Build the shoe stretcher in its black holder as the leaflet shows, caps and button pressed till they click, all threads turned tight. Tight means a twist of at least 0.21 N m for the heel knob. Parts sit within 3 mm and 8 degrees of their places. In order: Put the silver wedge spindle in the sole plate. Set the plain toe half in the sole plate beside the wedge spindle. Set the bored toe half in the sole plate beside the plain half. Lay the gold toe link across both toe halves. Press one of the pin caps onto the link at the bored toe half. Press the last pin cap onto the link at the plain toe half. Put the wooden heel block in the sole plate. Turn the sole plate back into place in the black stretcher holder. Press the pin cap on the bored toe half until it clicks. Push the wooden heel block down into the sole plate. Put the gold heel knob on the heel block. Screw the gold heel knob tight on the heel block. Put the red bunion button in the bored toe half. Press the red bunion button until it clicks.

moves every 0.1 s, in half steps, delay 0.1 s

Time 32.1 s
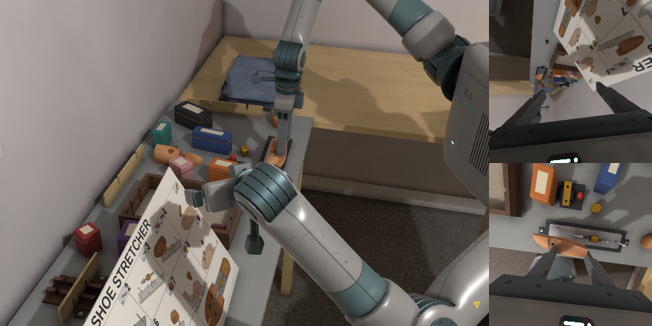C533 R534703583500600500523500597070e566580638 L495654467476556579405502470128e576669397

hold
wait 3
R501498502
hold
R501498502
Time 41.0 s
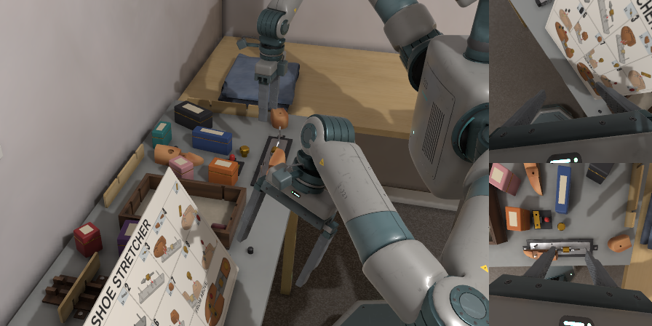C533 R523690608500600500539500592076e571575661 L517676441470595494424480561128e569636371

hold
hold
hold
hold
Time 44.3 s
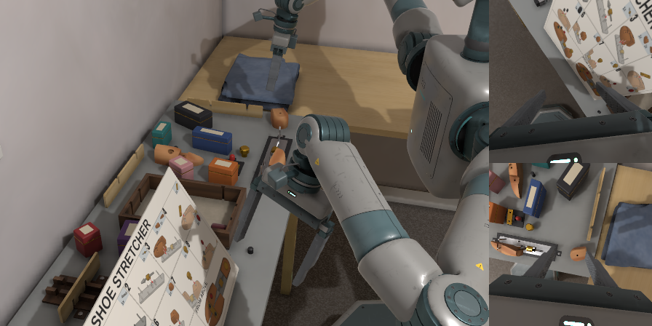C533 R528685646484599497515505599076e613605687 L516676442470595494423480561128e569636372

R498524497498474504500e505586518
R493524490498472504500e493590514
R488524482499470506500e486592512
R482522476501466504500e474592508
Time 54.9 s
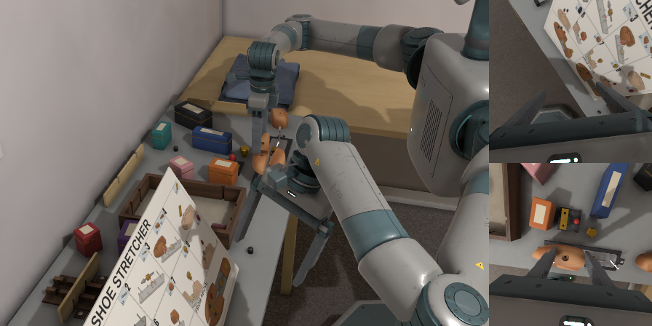C533 R517704587500600500523500597070e551648664 L516676442470595494423480561128e569635371

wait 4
R503500501
R504504499500502500500
R504508499
R503510501501502502500
R503512501
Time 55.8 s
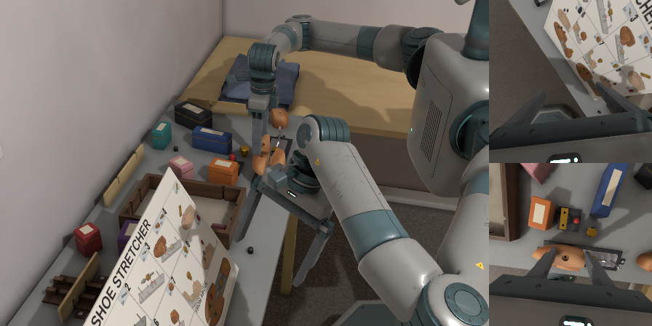C533 R517705587500600500523500597070e551648664 L516676442470595494423480561128e569635371

R502512499
R502512499500500500500
R502512499
R501512502
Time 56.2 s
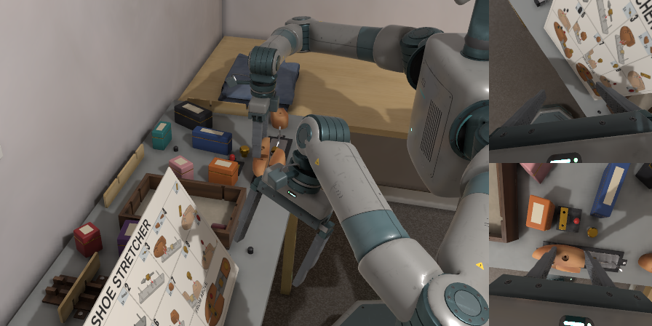C533 R517707587499600500524500597070e551649664 L516676442470595494423480561128e569635371

R501512502
R501510502
R503510501
R503510501
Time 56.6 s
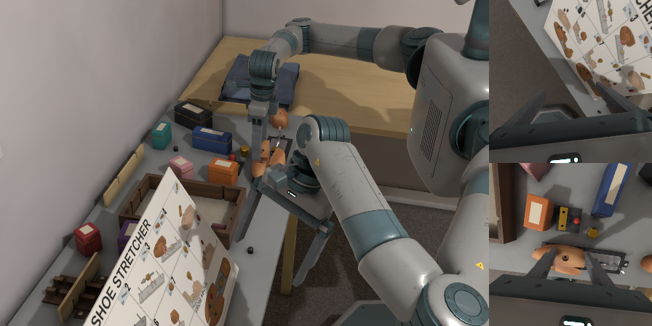C533 R517710587499600500524500597070e552651664 L516676442470595494423480561128e569635371

R503512501
R502512499
R502512499
R502512499
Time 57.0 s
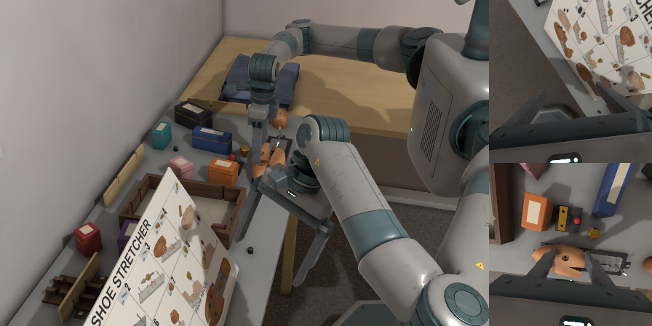C533 R517712587499600500524500597070e552652664 L516676442470595494423480561128e569635371

R503512501
R503512501
R501510502
R500508500
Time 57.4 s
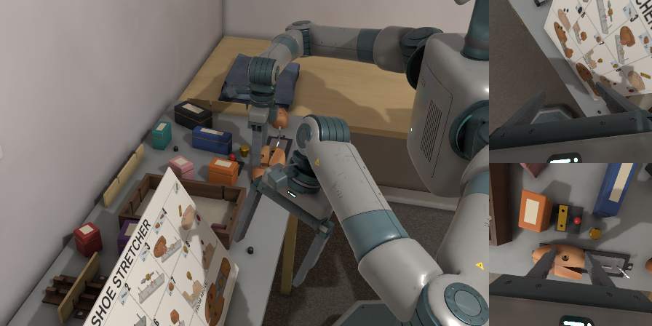C533 R517714587499600500524500597070e552653664 L516676442470595494423480561128e569635371

hold
hold
R503500501500500500510
R503498501500500500506
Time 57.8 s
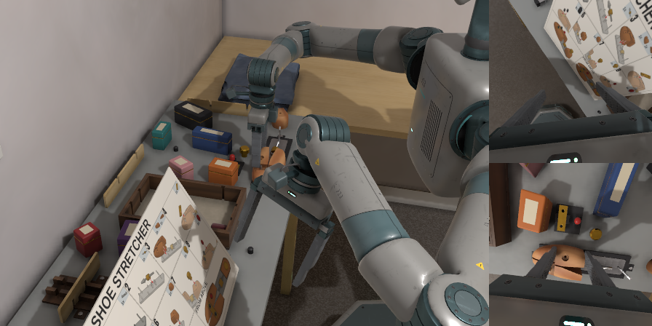C533 R517715587500600500524500597072e552653664 L516676442470595494423480561128e569635371

hold
hold
hold
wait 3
R500468500 L499508527502498499476
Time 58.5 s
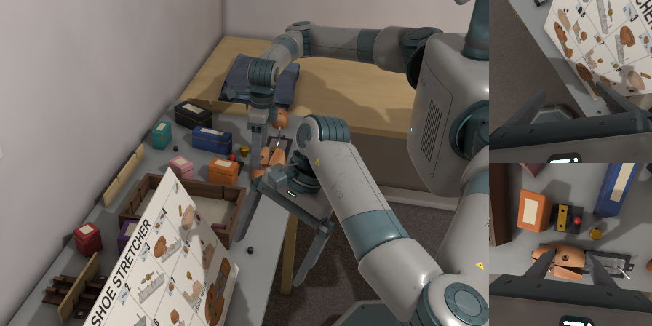C533 R517715587500600500524500597076e552653664 L516676442470595494423480561128e569635371

R497442499500498500500 L495520554508494497460
R489424498500482500500 L490534590518484491460
R481432496500462500497 L489544613527472487460
R475450495500444500500e479472487 L488548630536464481460
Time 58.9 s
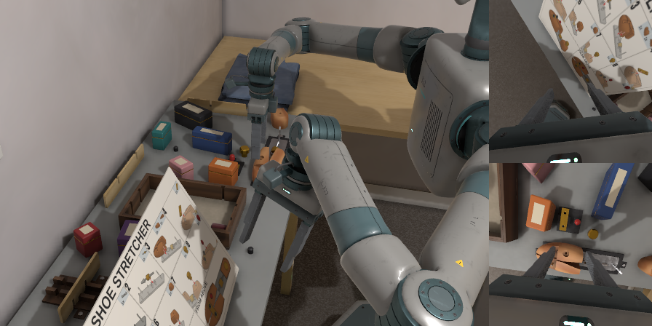C533 R516706587499600500518500598074e551650663 L514680452474596498419479555072e563637375

R475468495500434500500e481478486 L488550638538460477472
R475480495500430500500e483482489 L488550640540458473500
R475486495500428500500 L491550638539458469500
R472488494500428500500 L492546628537462466500
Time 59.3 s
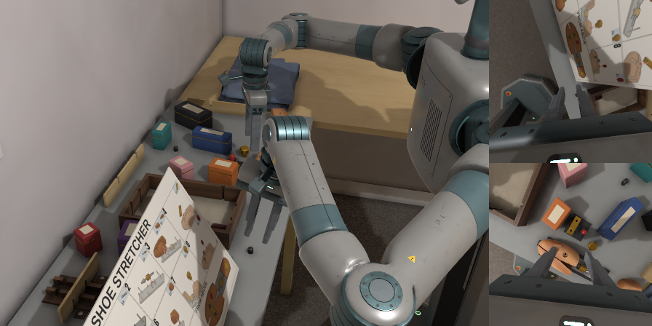C533 R511700586500600500479500598073e548646662 L512689475486598515406482530029e550646387

R472490494500428500500 L492542614534468465500
R472494494500428500500 L494544593527478472500e476548547
R474498493500428500500 L495544573519486482500
R471500493500428500500 L498540547
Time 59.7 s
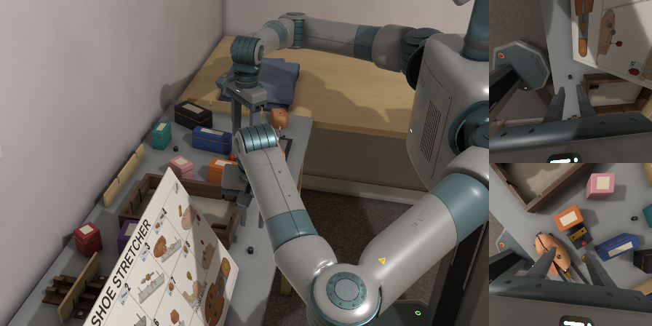C533 R506699585500600500440500580073e545645659 L510698494501595531401498510029e543656398

R473500492501428502500 L501532526
R472502494501432502500 L499518510
R475502495501436502500 L501508502500500500500
R475506495500444500500
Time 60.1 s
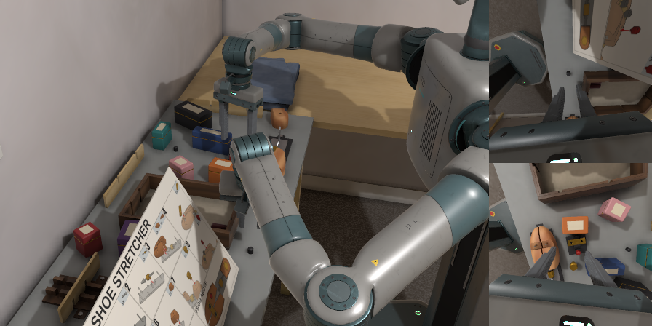C533 R501700584500600500412500548073e543644657 L510703499502594534400500508029e542660401

R474510493500454500500
R479518494500472500500
R485522496500486500500
R493518497
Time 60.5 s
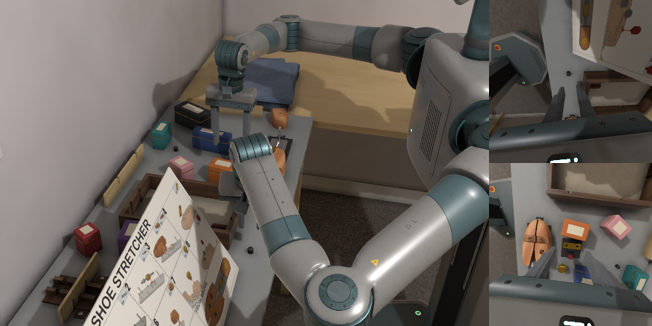C533 R496703583500600500403500524073e541646654 L510703499503594534400500508029e542661401

hold
hold
hold
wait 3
R501518502498498501500
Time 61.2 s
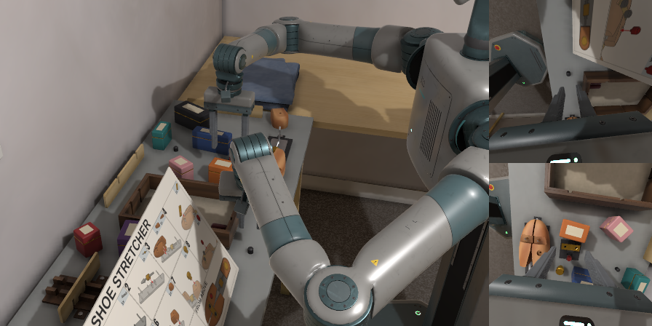C533 R496704583500600500403500524073e541646654 L510703499503594534400500508029e542661401

R501538502
R501554502
R501554502
R502550499
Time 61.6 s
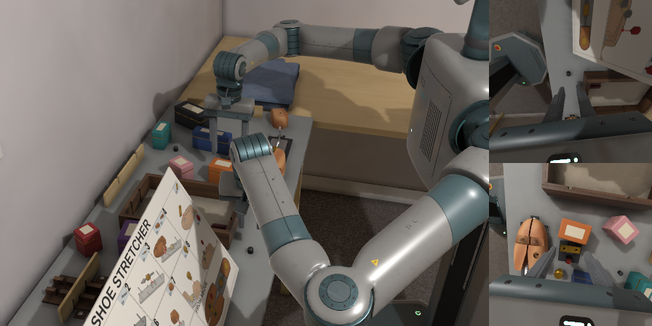C533 R496711583500600500403500523073e542649654 L510703499503594534400500508029e542661401

R502542499
R502532499
R502522499
R503512501
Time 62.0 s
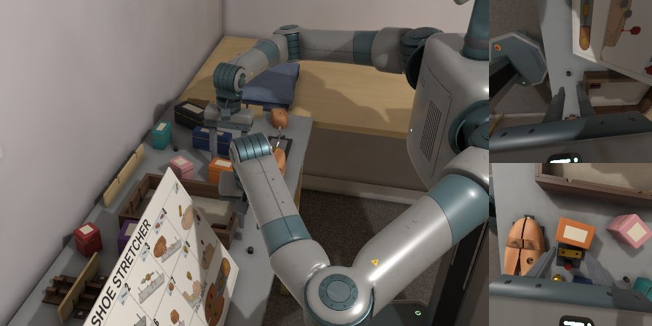C533 R496718583500600499403500523073e542653654 L510703499503594534400500508029e542661401

hold
hold
R502498499
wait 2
R502498499500498500460
R502498499500498500460
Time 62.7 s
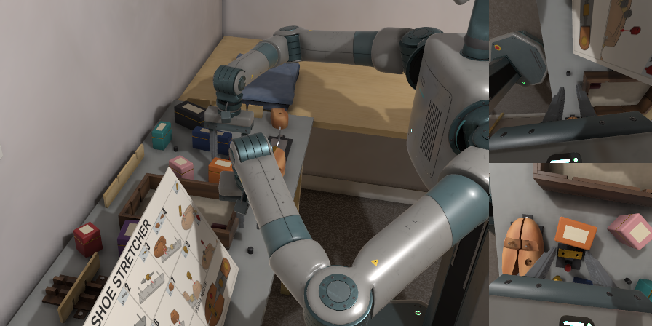C533 R496719583500600500403500523073e543654654 L510703499503594534400500508029e542661401

R502498499501500502460
R502498499501500502490
R503498501500500500490
R503498501500500500490
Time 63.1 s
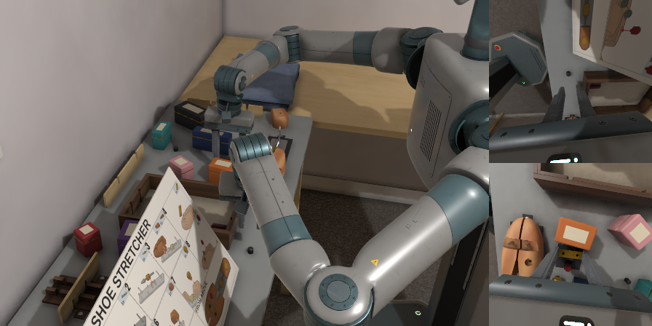C533 R495719583499600500403499523059e543654654 L510703499503594534400500508029e542661401

hold
hold
R502472499
R506444498
R517410493
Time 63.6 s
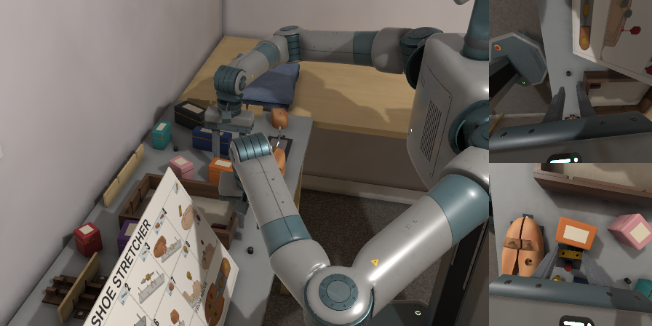C533 R496717583499600500403499523059e542652654 L510703499503594534400500508029e542661401

R537400487e491454501
R570412475e494460502
R597440465e497472502
R610476460
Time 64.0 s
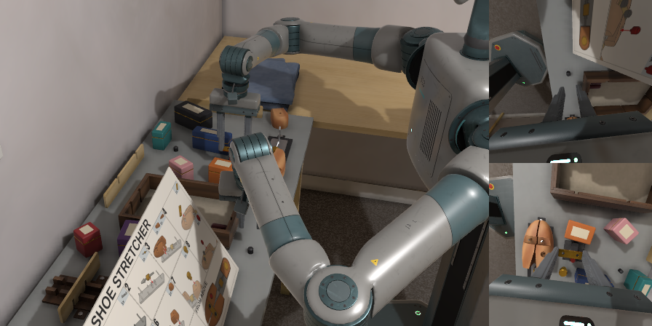C533 R501703581499600500403499523059e542646655 L510703499503594534400500508029e542660401

R606504461
R585530470
R562544478
R536544488
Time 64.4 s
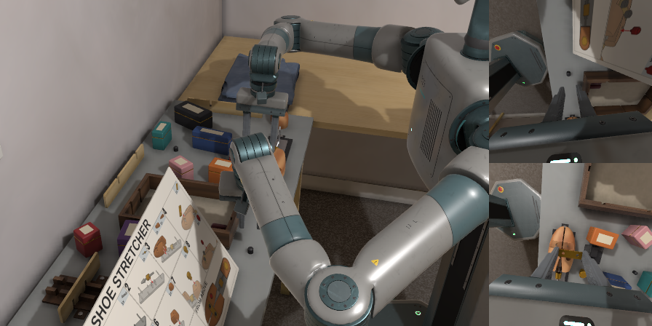C533 R518702575499600500403499523059e542647655 L510703499503594534400500508029e542661401

R517536493499502498500
R508522497
hold
hold
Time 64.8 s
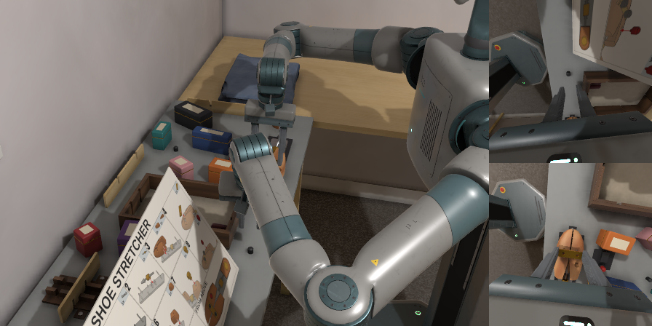C533 R523709573500600500403500523059e543651655 L510703499503594534400500508029e542661401

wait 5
R502500499
R499504498502498499500
R499508498
R499510498
